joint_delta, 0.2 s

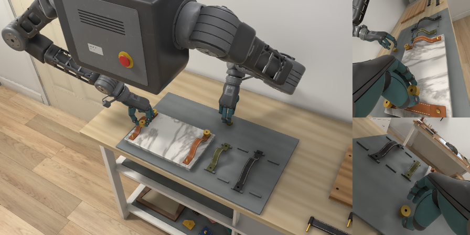R joints 42 29 -82 77 78 -93 -137, 345 -163 53, 0 0 -100, -100 -10 0, 40, tips 14 19 124, 24 74 125, 7 74 125, -10 40 66. L joints -17 59 -67 130 -17 -35 32, 110 106 91, 0 0 -100, -53 85 0, 20, tips 15 -29 124, 24 -63 126, 6 -64 126, -10 -41 60. Torso joints 553. Base. Camera -665 -621 1094, 59 43 -69, 54 -84 -6

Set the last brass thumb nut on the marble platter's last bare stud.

R500500500499499500500499t499501500i500499500m500499500r500500500 L350489571483290485698485t501492498i499504499m500503499r500500500 B500500500
